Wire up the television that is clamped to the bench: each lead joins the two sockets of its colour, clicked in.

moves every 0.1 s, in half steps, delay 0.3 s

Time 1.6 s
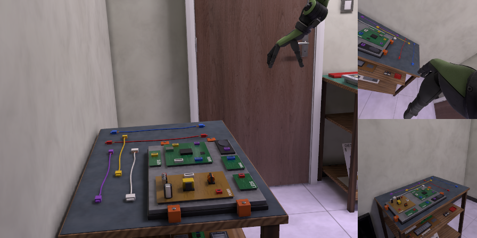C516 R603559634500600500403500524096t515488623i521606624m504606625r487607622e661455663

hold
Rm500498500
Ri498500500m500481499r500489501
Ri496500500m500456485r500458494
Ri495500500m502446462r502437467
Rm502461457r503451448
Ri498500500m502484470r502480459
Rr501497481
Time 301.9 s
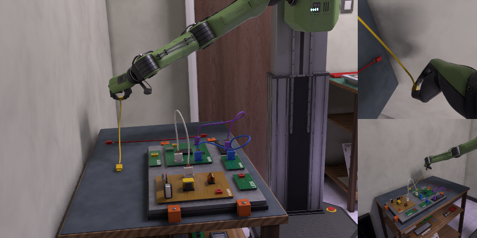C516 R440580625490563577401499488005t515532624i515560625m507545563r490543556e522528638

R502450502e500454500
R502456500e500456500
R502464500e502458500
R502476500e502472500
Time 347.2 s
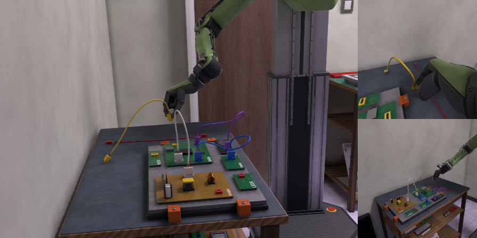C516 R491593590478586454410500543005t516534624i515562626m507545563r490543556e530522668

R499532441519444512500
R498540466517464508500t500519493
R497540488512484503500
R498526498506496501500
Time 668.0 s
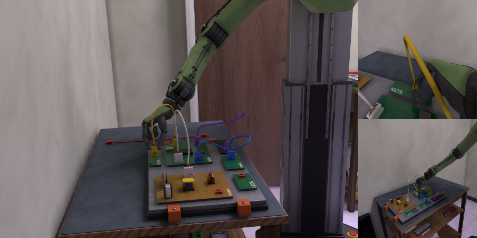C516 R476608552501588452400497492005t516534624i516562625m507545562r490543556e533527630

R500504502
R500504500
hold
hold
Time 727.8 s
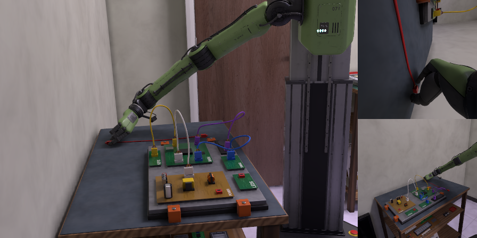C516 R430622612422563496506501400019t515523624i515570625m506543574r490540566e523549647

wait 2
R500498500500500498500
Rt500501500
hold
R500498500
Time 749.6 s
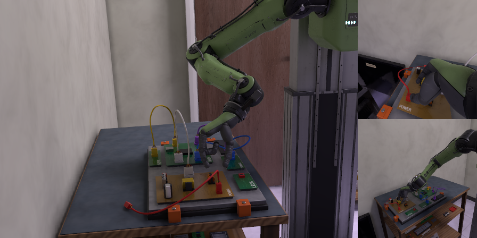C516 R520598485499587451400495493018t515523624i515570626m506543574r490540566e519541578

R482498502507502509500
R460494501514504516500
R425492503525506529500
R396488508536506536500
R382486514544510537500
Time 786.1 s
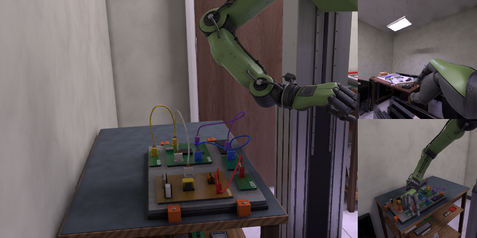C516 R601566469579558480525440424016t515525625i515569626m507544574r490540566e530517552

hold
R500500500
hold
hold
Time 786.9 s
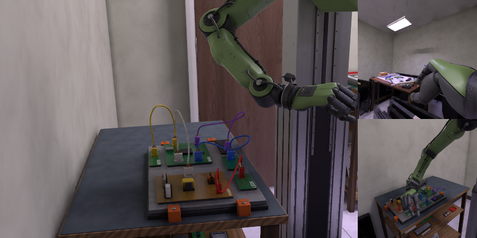C516 R601566469579558480525440424016t515525625i515569626m507544574r490540566e530517552

hold
hold
hold
hold
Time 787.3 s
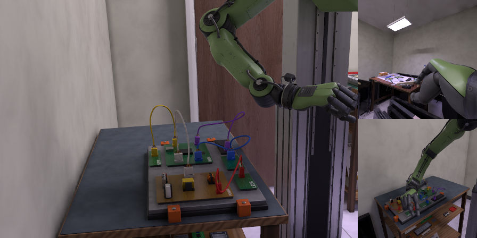C516 R601566469579558480525440424016t515525625i515569626m507544574r490540566e530517552

done
